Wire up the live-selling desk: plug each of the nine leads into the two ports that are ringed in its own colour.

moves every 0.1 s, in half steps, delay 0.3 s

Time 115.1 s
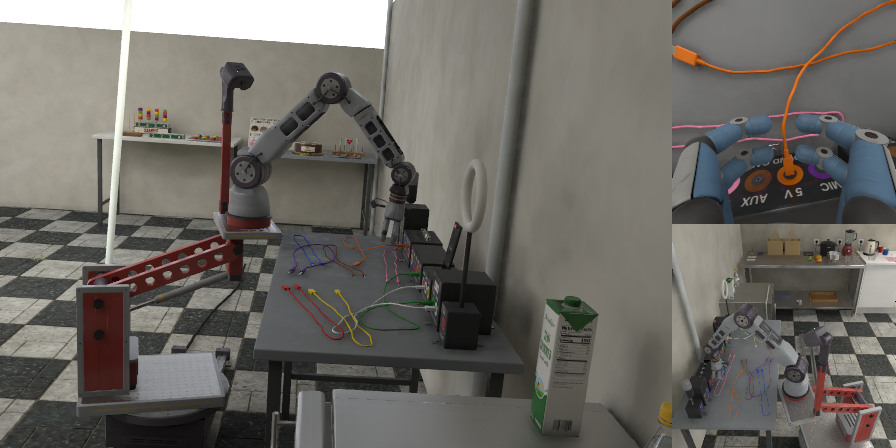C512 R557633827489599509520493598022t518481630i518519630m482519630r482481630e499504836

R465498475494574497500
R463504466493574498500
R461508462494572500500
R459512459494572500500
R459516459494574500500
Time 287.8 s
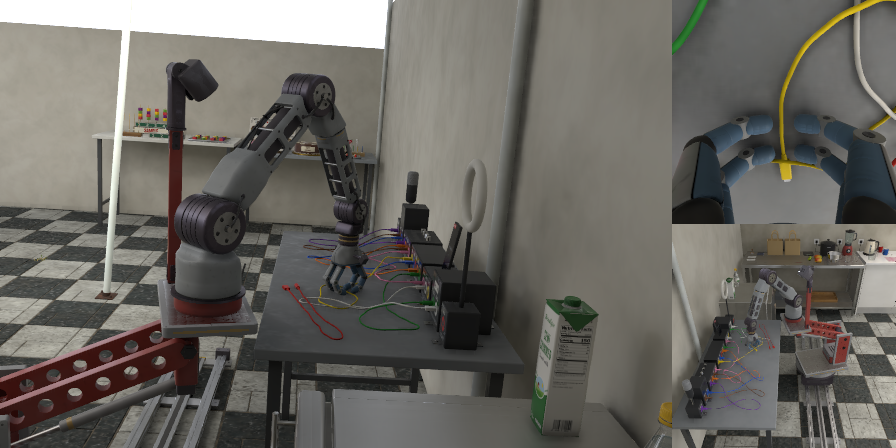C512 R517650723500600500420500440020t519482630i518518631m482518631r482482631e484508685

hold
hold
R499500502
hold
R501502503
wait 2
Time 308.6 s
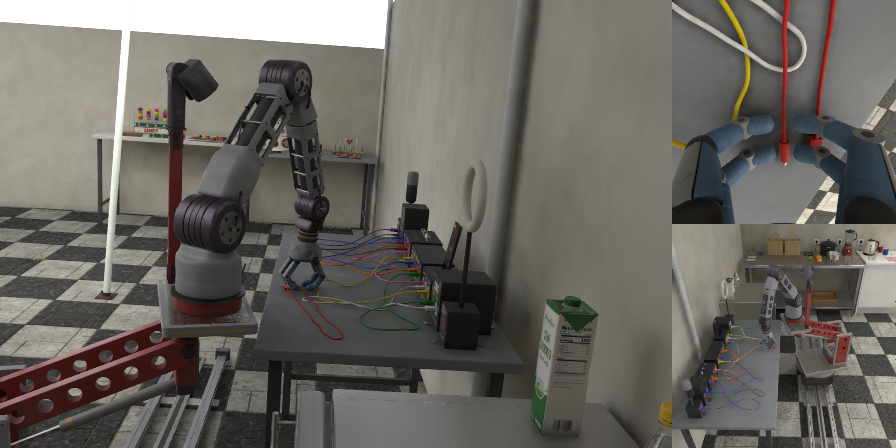C512 R484650720492600501408493462019t518482631i518517631m482517631r482483631e470501687

Rt500504500i500496500m500497500r500504500
Rt500505500i500495500m500495500r500505500
Rt500505500i500495500r500505500
Rt500504500i500495500m500495500r500505500
Rt500503500i500495500m500495500r500505500
Rt500503500i500495500m500498500r500502500
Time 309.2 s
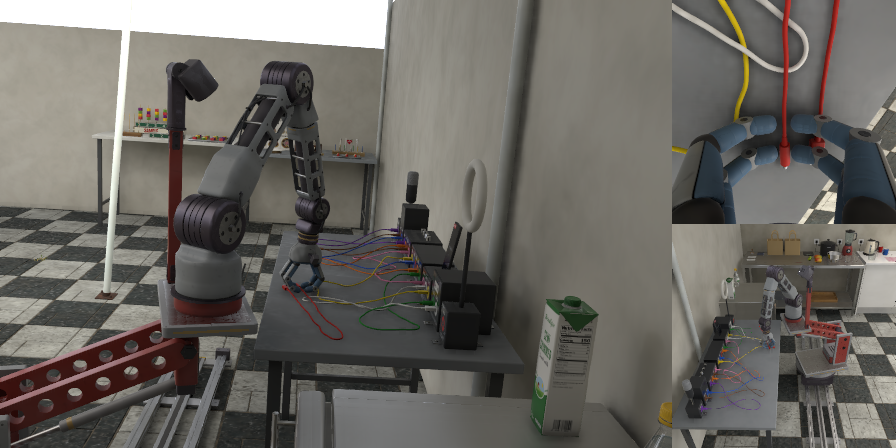C512 R484650720492600501408493462010t518487631i518513631m482513630r482487631e470501687

Rt500503500i500495500m500501500r500500499
Rt500504500i500495500
Rt500504500i500494500
Rt500505499i500494499
Rt500501499i500498499
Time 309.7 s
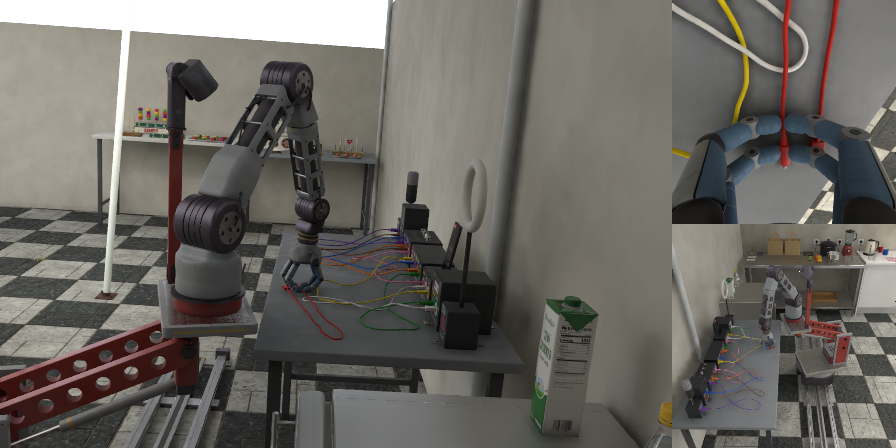C512 R484650720492600501408493462000t518491631i518507631m482512631r482488631e470501687

Rt500504496i500492495m500494497r500506497
hold
Rt500505497m500494497
Rt500505497i500492495m500494497r500506497
Rt500506497i500491495m500493497r500507497
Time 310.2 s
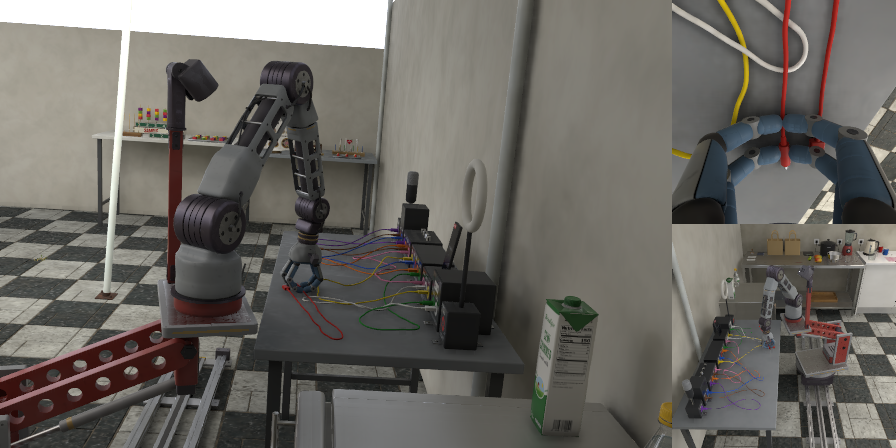C512 R484650720492600501408493462000t518491631i518506632m482511630r482489630e470501687

Rt500506496i500490494m500492496
Rt500507496r500509496
Ri500489493m500491495
Rt500507495i500488492r500510494
R501488498t500508495i500487492m500490495r500511494
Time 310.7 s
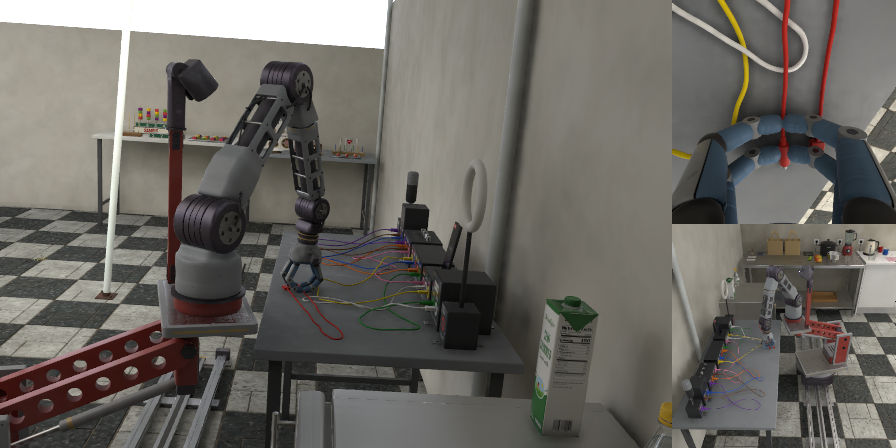C512 R484650720492600501408493462000t518492631i518506631m482511630r482488630e470501687

R502472497i500487491m500489494r500512493
R507452493500508500500t500509494i500486491m500488493r500513493
R514442485498518499500i500485490m500487493r500513492
R529442464499532497500t500510494i500484490m500487492r500514492
R545452441499542497500t500510493i500484489m500486491r500515491
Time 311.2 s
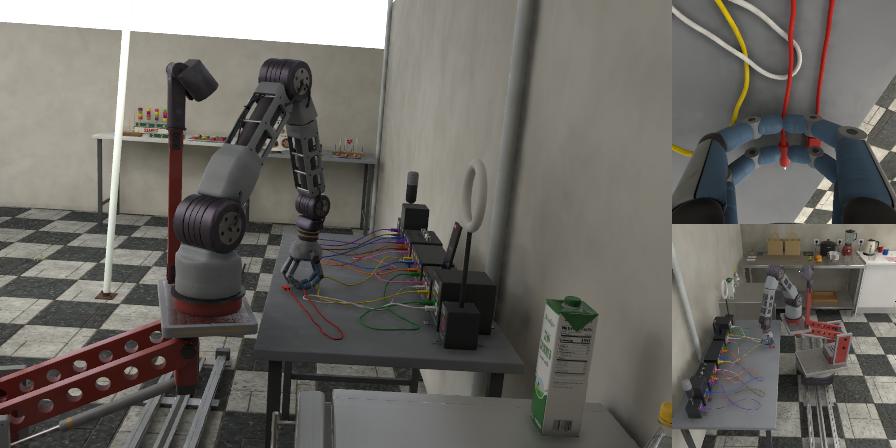C512 R485645719492600501407493463000t518493631i518506631m482511630r482488630e468498683

R559468419500550500500i500483489m500485491r500516491
R566482411500556500500t500511493i500482488r500517490
R569490406499560497500t500511492i500481487m500484490r500518489
R569494406498560496500t500512491i500481486m500483489r500518488
R567496405498558496500i500480485m500482488r500519487
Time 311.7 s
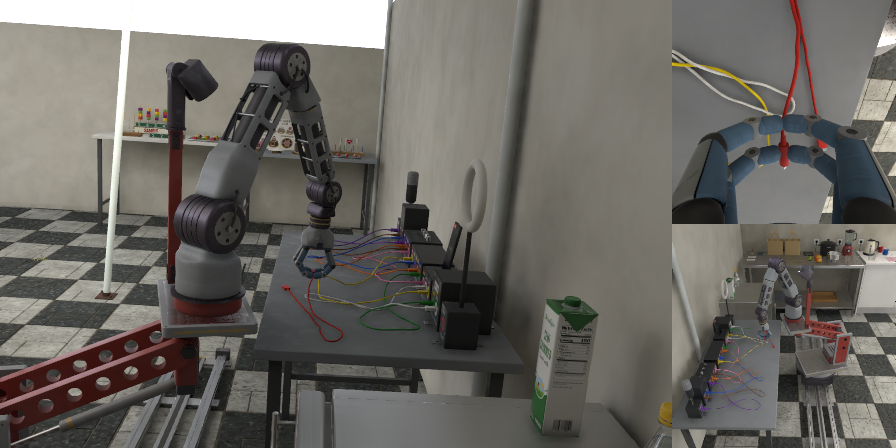C512 R497635704494600504400494499000t518493631i518506631m482511630r482488631e469490667

R569498406499558497500t500513491m500481488r500520487
R569498406499558497500i500479484m500481487
R569500406497560498500t500513490i500478484m500480487r500521486
R569500406497560498500t500514490i500478483m500479486r500522485
R569502406497560498500t501514489i500477482m500479485
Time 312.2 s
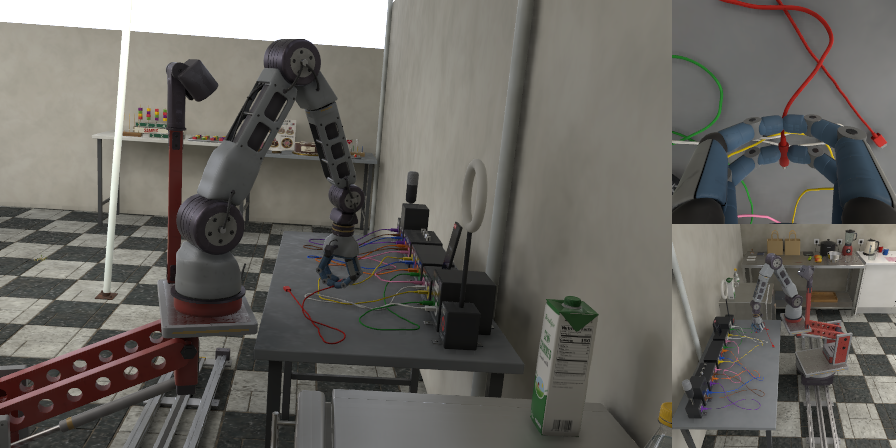C512 R514634681498600506413495549000t518493630i518506631m482511630r482488631e476489654

R571502407497558498500t501515489m500478485r500523484
R570502409497558498500i500476481m500478484r500524483
R572502408497558498500t500516488i500475480m500477483
R572504408497558498500r500525482
R574508417496554500500t500517487i500474479m500476482r500525481
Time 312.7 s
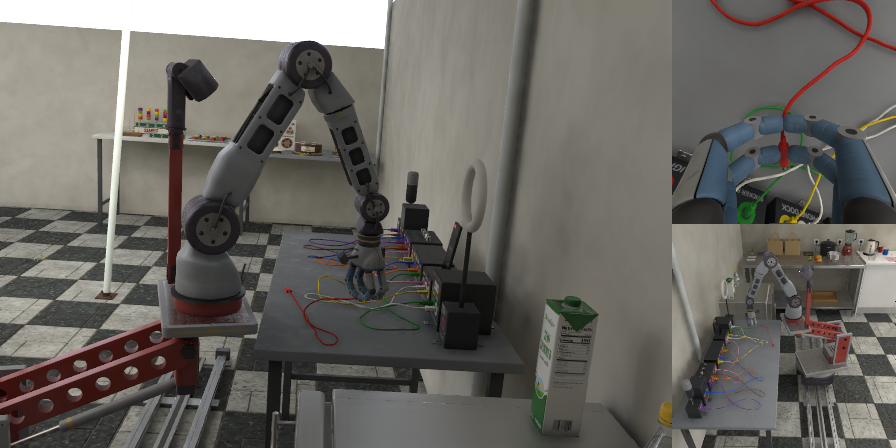C512 R534634655502600504453497588000t519494630i518505631m482510630r482489630e484490642

R574510425497550498500i500474478m500475481r500526480
R573516446497540498500i500473478r500527480
R565520467498530499500t500518486i500473477m500474480r500527479
R555520487498516499500t500518485i500472476m500473479r500528478
R541516494i500472475
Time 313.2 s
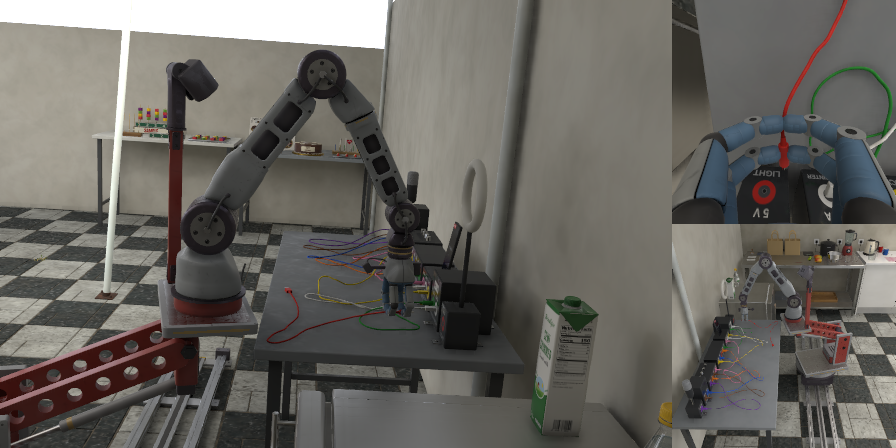C512 R551636638504600501491499600000t518494630i518505631m482510630r482489630e495496633

R524508498t500519485i500471475m500472478r500529477
Rt500519484i500471474m500472477r500529476
Ri500470473m500471476r500530475
Rt500520484
Rt500520483i500470472m500470475r500531474
